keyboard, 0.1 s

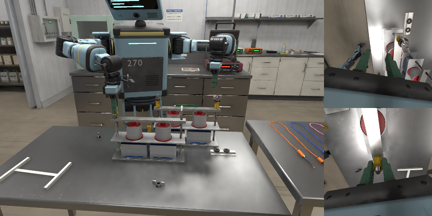R -215 349 910, -1 100 0, -1 0 -100, 21. L 279 280 1103, 0 100 0, -36 0 -93, 38. Base. Camera 587, 0 35 94, 100 0 0

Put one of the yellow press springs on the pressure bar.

R> f4 x21
